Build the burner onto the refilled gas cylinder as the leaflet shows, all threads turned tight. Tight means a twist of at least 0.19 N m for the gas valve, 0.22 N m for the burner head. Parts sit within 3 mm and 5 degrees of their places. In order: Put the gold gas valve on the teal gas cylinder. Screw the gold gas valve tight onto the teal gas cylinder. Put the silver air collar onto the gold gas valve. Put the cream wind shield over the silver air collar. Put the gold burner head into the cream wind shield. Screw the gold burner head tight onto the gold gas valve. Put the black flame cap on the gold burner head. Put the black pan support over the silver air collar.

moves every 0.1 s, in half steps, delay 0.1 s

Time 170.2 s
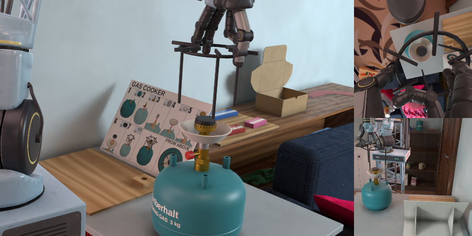C517 R531552554500600499453501588119t500448677i530599674m500590677r470475619e434459496

hold
hold
hold
R497504497503500503500
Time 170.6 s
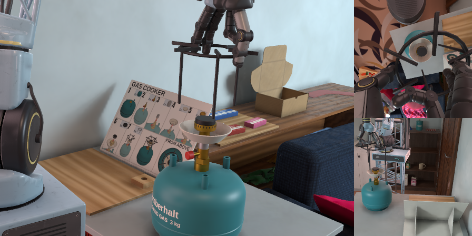C517 R531552554500600499453501588119t500448677i530599674m500590677r470475619e434459495

R495516497
R496538498503502503500
R496556498
R497568500
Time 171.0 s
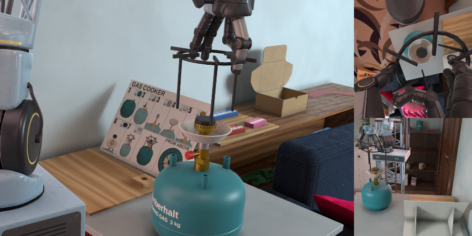C517 R530558553499600500454499589119t500448677i530599674m500590677r470475619e434459496

R499568498501500502500e504512530
R500568500
R500568500
R500566500
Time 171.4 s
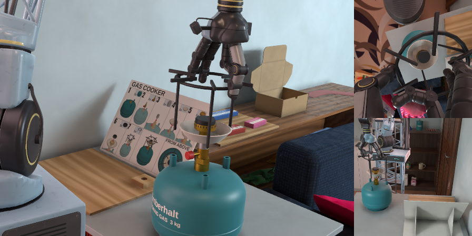C517 R530573554498600500454499589119t500448677i530599674m500590677r470475619e436462503

R499562498
R499544498
R499522498
R500504500
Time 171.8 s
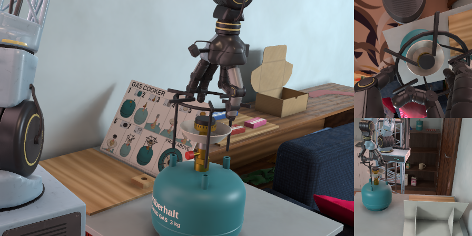C517 R530585553498600500454499589119t500448677i530599674m500590677r470475619e438464508

hold
hold
hold
R499500496
R499506496498502501500
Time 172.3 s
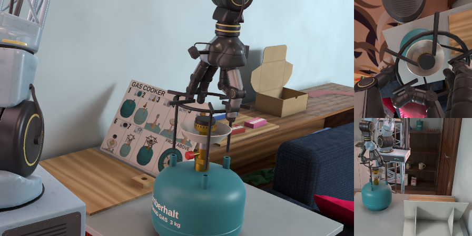C517 R530585554499600500454499589119t500448677i530599674m500590677r470475619e438465508

R499508496497502503500
R500508497
R500508497e500506513
R500508497e499506511
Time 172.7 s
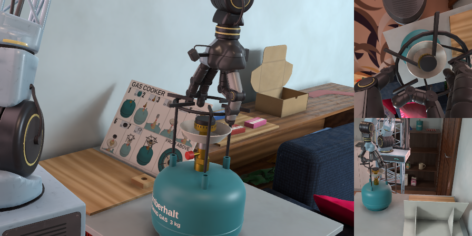C517 R530587553498600498454501589119t500448677i530599674m500590677r470475619e438465510

R498510501e502504509
R500512500e505502506
R502512499e505502506
R502512499e505504506
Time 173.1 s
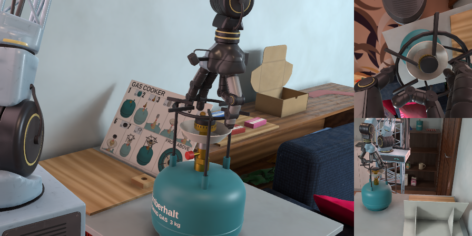C517 R530590553498600499454500589119t500448677i530599674m500591677r470475619e438466512

R500510500e504504505
R499510498e502504506
R499510498e502504506
R499508498e504502505
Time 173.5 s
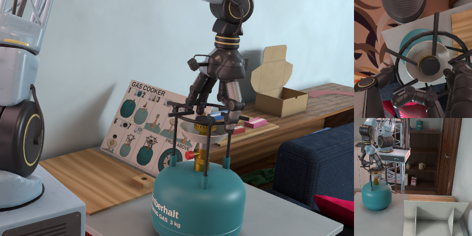C517 R530593553498600499454500589119t500448677i530599674m500591677r470475619e439467514

Re504502502
hold
hold
R500498500500502500500t500482499i500496502m500510496
Rt500478497i500494503m500514493
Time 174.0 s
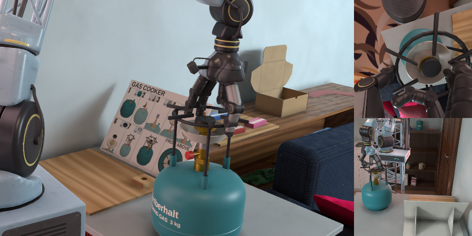C517 R530595553498600499454500589119t500448677i530599674m500591677r470475619e439468514

Rt500478497i500493503m500514493
Rt500481497i500493503m500512494
R500502497t500492500m500501500
Rt500497501i500496502m500494503
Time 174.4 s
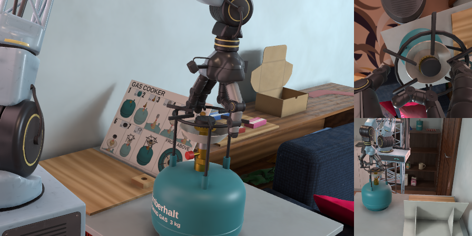C517 R530594553498600499455500589151t500429675i530596676m500603671r470475619e439468515

Rt500502501i500498501m500492504
Rt500502501i500501500m500492504
Rt500502501i500502499m500489505
Ri500503499m500487506
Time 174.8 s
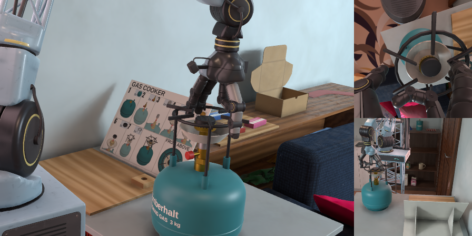C517 R530594553497600499455500590152t500425676i530596676m500601673r470475619e439468515

Ri500502499m500487505
Rt500501500
R502498499i500497501m500495502
R502476499i500496502m500502499
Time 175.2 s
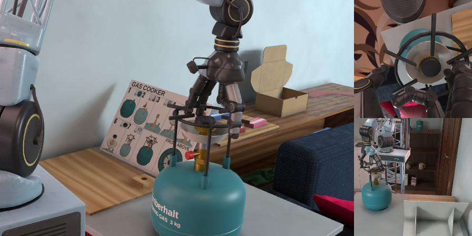C517 R530594553497600499455500589142t500426676i530600674m500591677r470475619e439468514

R497452497
R487434487i500499501m500509496
R475434476t500499500i500499500m500511495
R461444465500500500500t500501500i500500499m500506498
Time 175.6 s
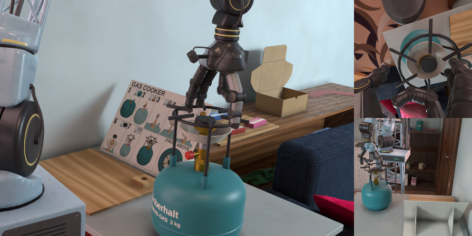C517 R529586552498600499455500589144t500426676i530597676m500593676r470475619e437465509

R450454455500500497500m500501501
R444464450i500501500m500497502
R448470452t500501500i500501500
R453478458t500501500m500498501
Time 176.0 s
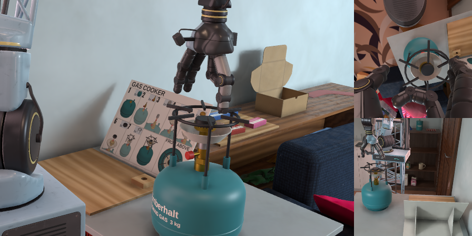C517 R520576543500600500455500589149t500427676i530597675m500599674r470475619e432457487

R455480461500500500500t500501500
R454480460t500501500
R456480459
R466486471
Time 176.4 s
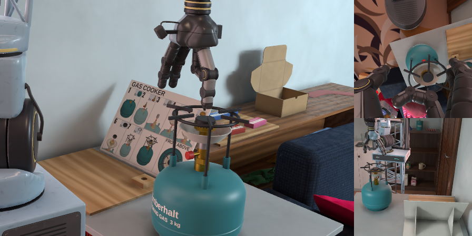C517 R510571535501600500455500589146t500428676i530597675m500597675r470475619e433454462

hold
R496498498
hold
hold
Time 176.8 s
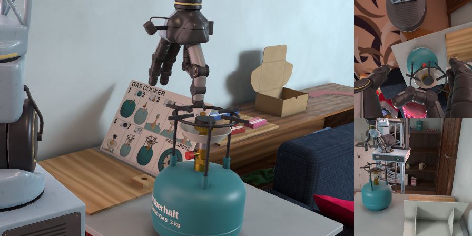C517 R506570531500600500455500589146t500428676i530597675m500597675r470475619e435454452

hold
hold
hold
hold
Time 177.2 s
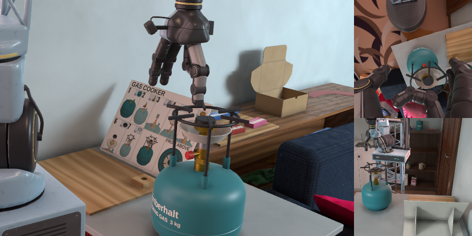C517 R506570531500600500455500589146t500428676i530597675m500597675r470475619e435454452

hold
hold
hold
hold
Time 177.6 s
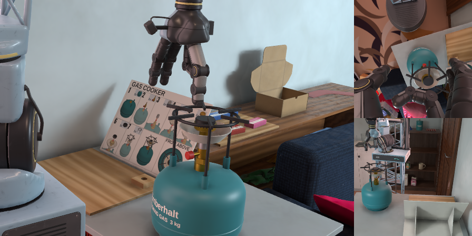C517 R506570531500600500455500589146t500428676i530597675m500597675r470475619e435454452

hold
hold
hold
hold
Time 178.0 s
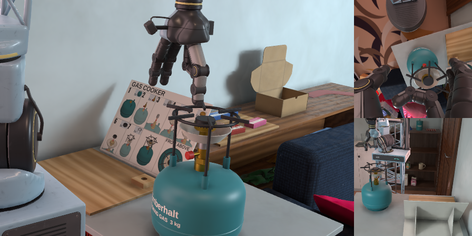C517 R506570531500600500455500589146t500428676i530597675m500597675r470475619e435454452

done
